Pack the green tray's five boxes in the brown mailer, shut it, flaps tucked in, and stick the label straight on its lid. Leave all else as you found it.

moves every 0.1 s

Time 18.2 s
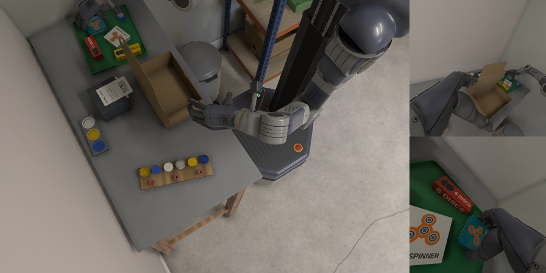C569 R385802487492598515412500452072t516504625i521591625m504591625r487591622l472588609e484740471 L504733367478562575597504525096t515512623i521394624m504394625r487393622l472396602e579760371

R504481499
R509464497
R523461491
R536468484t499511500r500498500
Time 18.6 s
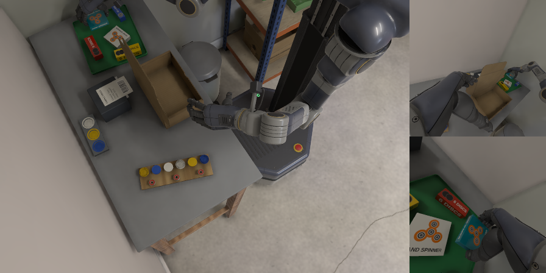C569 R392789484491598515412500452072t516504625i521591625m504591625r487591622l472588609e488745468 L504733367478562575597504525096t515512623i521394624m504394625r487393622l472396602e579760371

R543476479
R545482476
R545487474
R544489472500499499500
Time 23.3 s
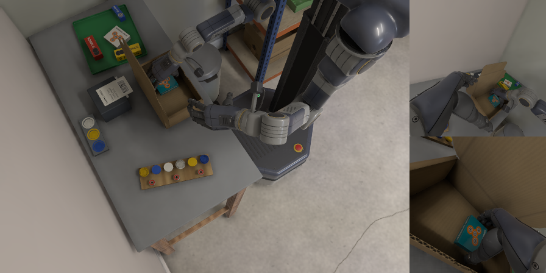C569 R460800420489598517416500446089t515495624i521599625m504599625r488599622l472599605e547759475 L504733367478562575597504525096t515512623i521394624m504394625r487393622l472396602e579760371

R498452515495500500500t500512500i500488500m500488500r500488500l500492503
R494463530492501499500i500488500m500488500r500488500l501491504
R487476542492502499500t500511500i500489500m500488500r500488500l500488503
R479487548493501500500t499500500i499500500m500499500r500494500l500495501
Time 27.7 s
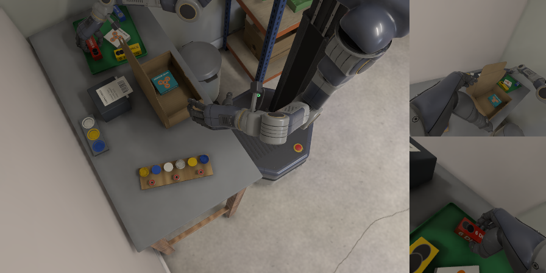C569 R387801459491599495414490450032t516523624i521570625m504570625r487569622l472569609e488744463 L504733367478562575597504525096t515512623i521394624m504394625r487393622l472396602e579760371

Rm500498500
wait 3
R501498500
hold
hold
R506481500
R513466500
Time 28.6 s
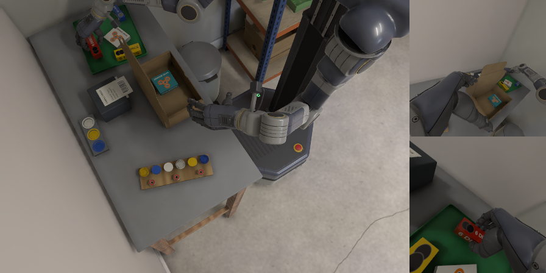C569 R388796459491599495414490450032t516523624i521570625m504570625r487569622l472567609e489745462 L504733367478562575597504525096t515512623i521394624m504394625r487393622l472396602e579760371

R527464499
R541472497
R548478495500499500500
R549481492
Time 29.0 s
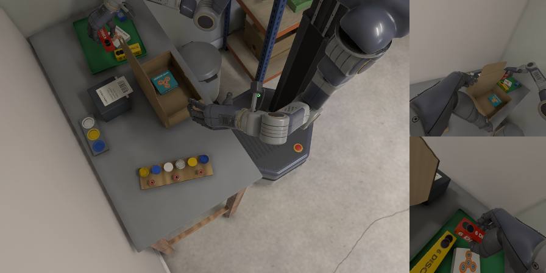C569 R406784458490599495414489450032t516523624i521570625m504570625r487569622l472567609e502753460 L504733367478562575597504525096t515512623i521394624m504394625r487393622l472396602e579760371

R549484488
R549487486
R548489483
R547490480
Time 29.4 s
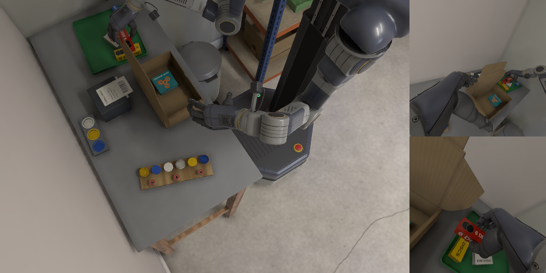C569 R426779452490599495414489450032t516523624i521570625m504570625r487569622l472567609e520759461 L504733367478562575597504525096t515512623i521394624m504394625r487393622l472396602e579760371

R546491476500499499500
R545493473
R542496470
R540497467
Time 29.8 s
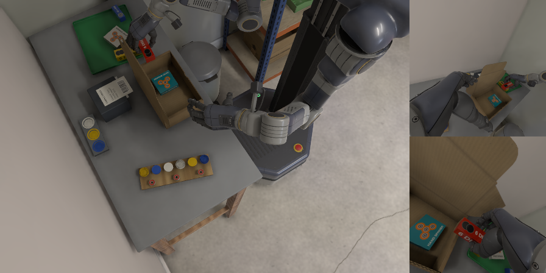C569 R444777442491599495414490449032t516523624i521570625m504570625r487569622l472567609e538761466 L504733367478562575597504525096t515512623i521394624m504394625r487393622l472396602e579760371

R537498465t498510498r501498500
R534499462499499500500
R532501460
R530502458
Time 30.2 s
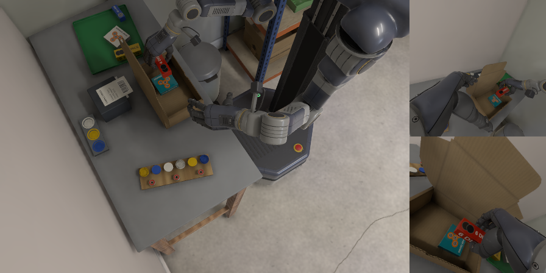C569 R461777423491599495415490449032t515523624i521570625m504570625r488569622l472567609e549759473 L504733367478562575597504525096t515512623i521394624m504394625r487393622l472396602e579760371

R527503457500499499500
R524504456
R521505454
R519504457
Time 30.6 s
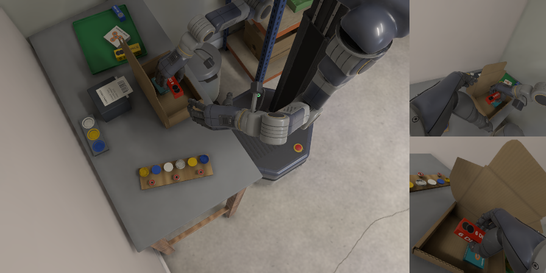C569 R471779403492600495415490448032t515523624i521570625m504570625r488569622l472567609e546760475 L504733367478562575597504525096t515512623i521394624m504394625r487393622l472396602e579760371

R512502474t500510498m500498499r500497499
R505500491
R501499500
hold
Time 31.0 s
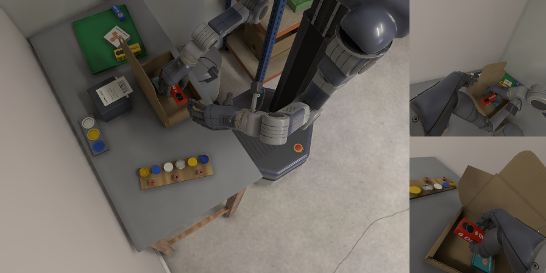C569 R473780399492600495415491448032t515523624i521570625m504570625r488569622l472567609e543760474 L504733367478562575597504525096t515512623i521394624m504394625r487393622l472396602e579760371

hold
hold
R500500501
hold
hold
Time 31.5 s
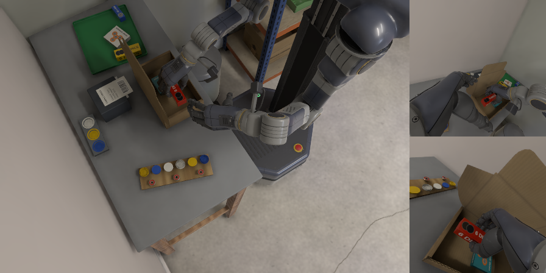C569 R473780399492600495415490448032t515523624i521570625m504570625r488569622l472567609e543760474 L504733367478562575597504525096t515512623i521394624m504394625r487393622l472396602e579760371

hold
R501517501499499501500
R501535501499498501500
R501541501500498501500t501511498
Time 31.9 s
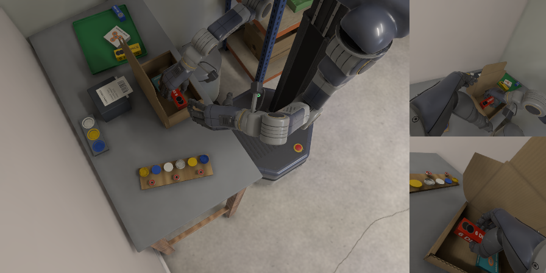C569 R473787399491599494416490447032t515523624i521570625m504570625r488569622l472567609e546760476 L504733367478562575597504525096t515512623i521394624m504394625r487393622l472396602e579760371

R501537501
R501527501
R501517501t500508499i499496499r500499500
R501507501t500503500i500499500m500499500
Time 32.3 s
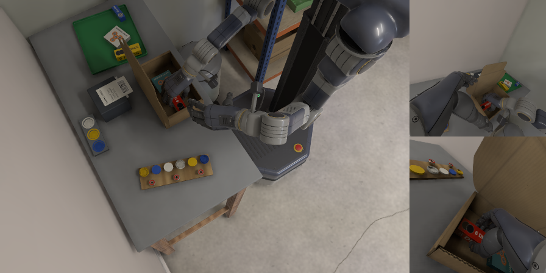C569 R473801399491599494417489446032t516523624i521570625m504570625r488569622l472567609e548759478 L504733367478562575597504525096t515512623i521394624m504394625r487393622l472396602e579760371

Rt500499500i500501500m500501500r500501500l500501500
Rt500498500i500502500m500502500r500502500l500503500
Rt500497500i500503500m500504500r500504500l500504500
Rt500496500i500504500m500505500r500505500l500505500
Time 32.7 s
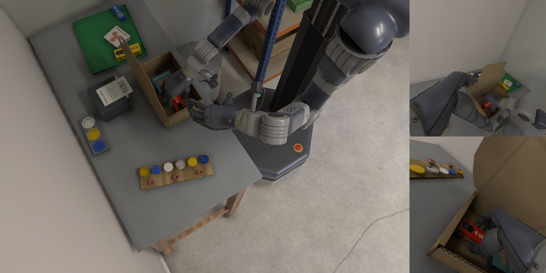C569 R473801399491599494417489446036t516521625i521572625m504572625r488571622l472570609e548759478 L504733367478562575597504525096t515512623i521394624m504394625r487393622l472396602e579760371

Rt500495500i500505500m500505500r500507500l500510500
Ri500504500
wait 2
Rl500501500
Rm500501501
hold
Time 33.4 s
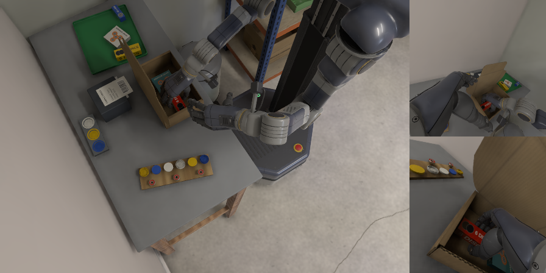C569 R473801399491599494417489446047t515516625i521577625m504577625r488578622l472580609e548759478 L504733367478562575597504525096t515512623i521394624m504394625r487393622l472396602e579760371

hold
R500477500
R499455502t500497500i500504500m500504500r500504500l500504500
R497453512500498499500t500488500i500513500m500512500r500512500l500511499
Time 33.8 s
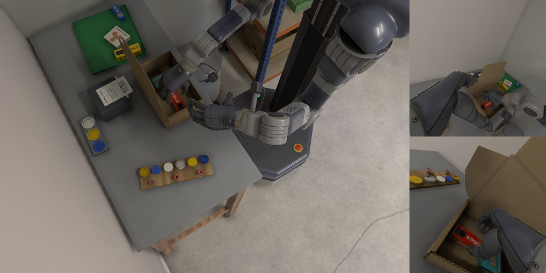C569 R472788400491599494417489446050t515514625i521579626m504580626r488580622l472582609e547759477 L504733367478562575597504525096t515512623i521394624m504394625r487393622l472396602e579760371

R492463526501497499500t500480500i500519500m500520500r500517500l500517497
R486475538501496499500t500481500i500518500m500518500r500517499l500515496
R482487546501495499500m500511499r500512499
R478494548501495499500l500504498
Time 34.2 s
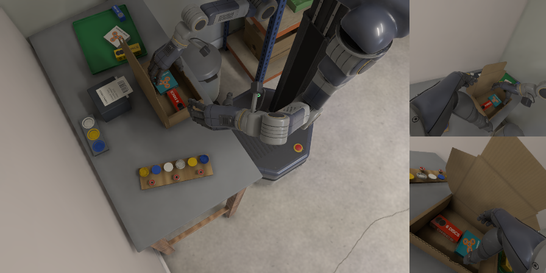C569 R465779417493600495420491440091t515494625i521599626m504599626r488599621l472599605e549759476 L504733367478562575597504525096t515512623i521394624m504394625r487393622l472396602e579760371

R476498548502495498500i500501500
R474501546502495498500
R473502545501495499500
R471504544501495499500
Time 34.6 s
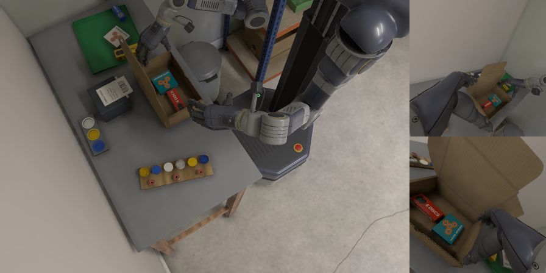C569 R453780437496600496425494434092t515493625i521600626m504600625r488600621l472599605e544760469 L504733367478562575597504525096t515512623i521394624m504394625r487393622l472396602e579760371

R469506543502495499500
R466507541502496499500
R465508538501496499500
R463509536501496500500
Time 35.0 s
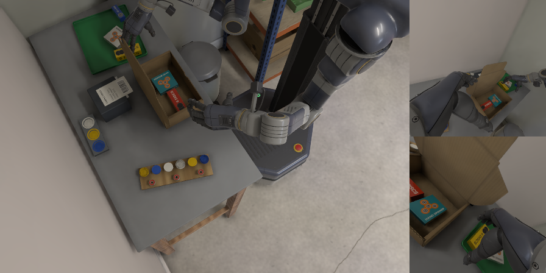C569 R437783454498600497429496429092t515493625i521600626m504600625r488600621l472599605e527760462 L504733367478562575597504525096t515512623i521394624m504394625r487393622l472396602e579760371

R461509534502496500500
R460509532502496499500
R458510529502496499500
R456511526501496500500
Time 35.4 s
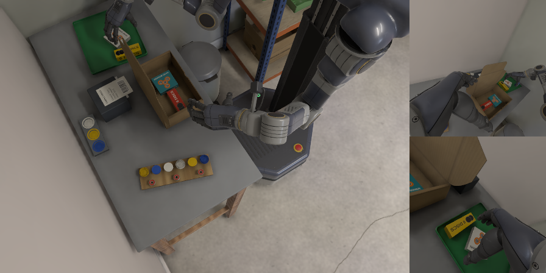C569 R418788468500600499434499425092t515493625i521600626m504600625r488600621l472599605e505754462 L504733367478562575597504525096t515512623i521394624m504394625r487393622l472396602e579760371

R459510523501497500500
R476506513501498500500
R493501503
hold
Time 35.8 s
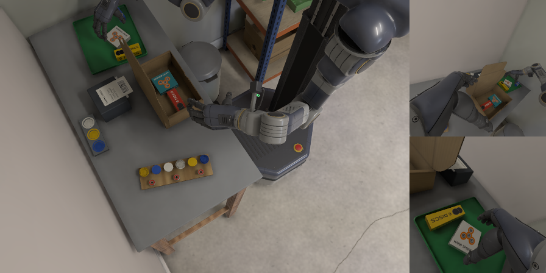C569 R409790472500600499436500423092t515493625i521600626m504600625r488600621l472599605e492748466 L504733367478562575597504525096t515512623i521394624m504394625r487393622l472396602e579760371

hold
hold
R501500500
R501500500
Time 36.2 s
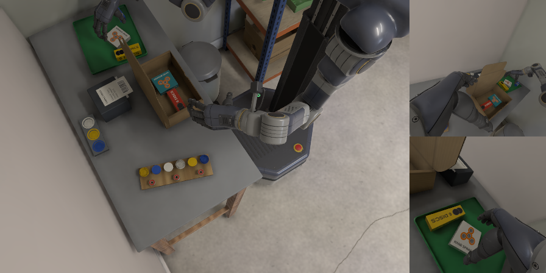C569 R409790472500600500436499423092t515493625i521600626m504600625r488600621l472599605e493748466 L504733367478562575597504525096t515512623i521394624m504394625r487393622l472396602e579760371

R502500499
R502500499
hold
hold
hold
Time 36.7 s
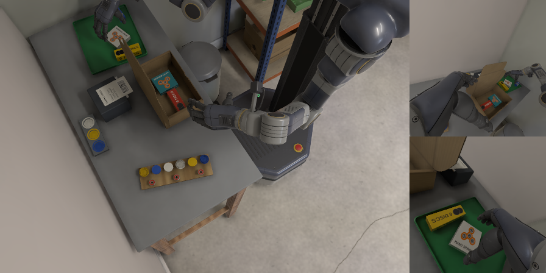C569 R409791472500600500436499423092t515493625i521600626m504600625r488600621l472599605e493748466 L504733367478562575597504525096t515512623i521394624m504394625r487393622l472396602e579760371

R501510500
R501521499501501500500
R501525499
R501521499
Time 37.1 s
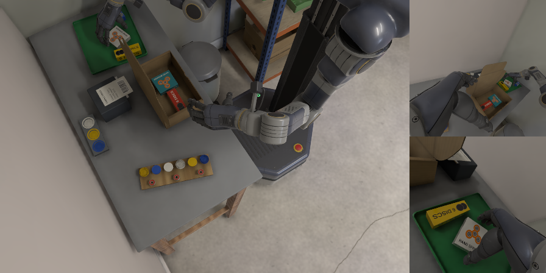C569 R409800472500600500435500424092t515493625i521600626m504600625r488600621l472599605e494749466 L504733367478562575597504525096t515512623i521394624m504394625r487393622l472396602e579760371

R501511500
hold
R501499500
Rt500503500i500496500m500495500r500495500l500496502
Rt500511500i500489500m500488500r500487500l500490504
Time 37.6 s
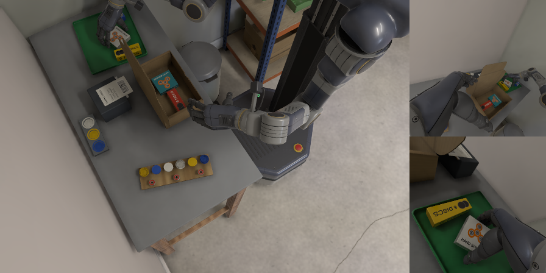C569 R409802472500600500435500424090t515494625i521599626m504599625r488600621l472598605e494749466 L504733367478562575597504525096t515512623i521394624m504394625r487393622l472396602e579760371

Ri500489500
Rt500509499i500492499m500495500r500494500l500496501
Rt499499499m500497500r500498500l500499501
Rt499502500i500501500m500499500l500497500
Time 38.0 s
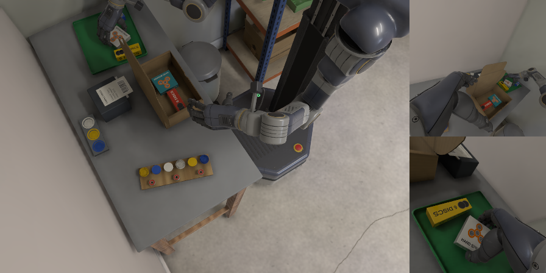C569 R409802472500600500435500424072t515501624i521588625m504589625r488589621l472590609e494749466 L504733367478562575597504525096t515512623i521394624m504394625r487393622l472396602e579760371

Rt500508501i500499501m500498500
Rt501513501i500496501m500498500r500498500
Rt501511501
Rt500511500i500494500m500495500r500497500l500499500
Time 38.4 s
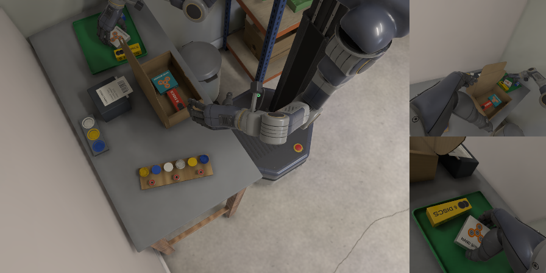C569 R409802472500600500435500424070t516504625i521589626m504589625r487589621l472587609e494749466 L504733367478562575597504525096t515512623i521394624m504394625r487393622l472396602e579760371

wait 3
Rr500497500
hold
R501498500
R502497500
hold
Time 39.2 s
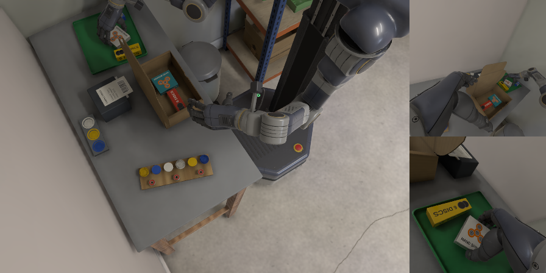C569 R409801472500600500435500424069t516504625i521588626m504588625r487588621l472586609e494749466 L504733367478562575597504525096t515512623i521394624m504394625r487393622l472396602e579760371

hold
hold
R502482499500501500500e499499495
R506465498500502500500e502501492
R519461492500504500500
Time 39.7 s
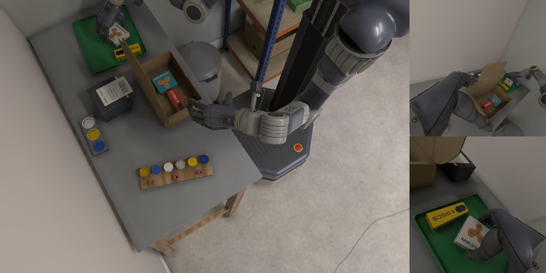C569 R410794472500600500434500425069t516504625i521588626m504588625r487588621l472586609e495749464 L504733367478562575597504525096t515512623i521394624m504394625r487393622l472396602e579760371

R531467486500506500500t498511500
R537473479500507500500
R540479475500507500500
R540484471500506499500
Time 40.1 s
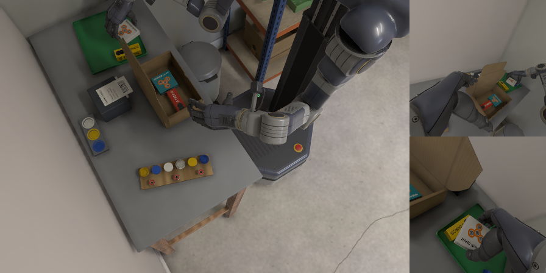C569 R422783465499600501428500431069t515504625i521588626m504588625r487588621l472586609e510756460 L504733367478562575597504525096t515512623i521394624m504394625r487393622l472396602e579760371

R538488468500506499500
R536490466500506500500
R534492464500505500500
R532495462499505499500
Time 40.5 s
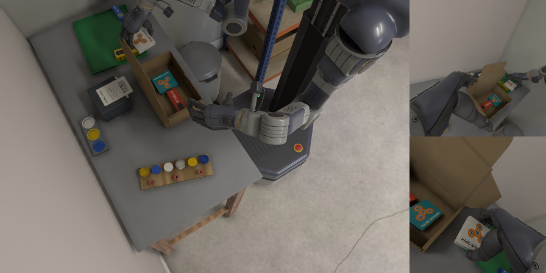C569 R441777449499600501421500438069t515504625i521588626m504588625r487588621l472586609e528760461 L504733367478562575597504525096t515512623i521394624m504394625r487393622l472396602e579760371

R531497460499505499500
R529500459500505500500
R527502458500505500500
R525505457499504500500
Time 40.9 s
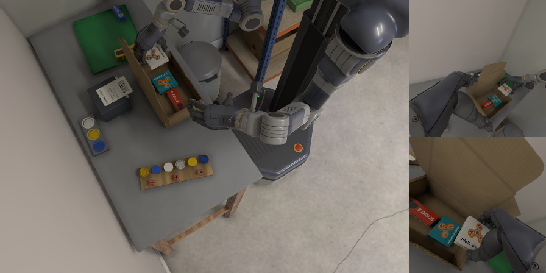C569 R454778431500600501417501445069t515504625i521588626m504588625r487588621l472586609e540761468 L504733367478562575597504525096t515512623i521394624m504394625r487393622l472396602e579760371

R521506459499504500500
R513504475
R505501492
hold
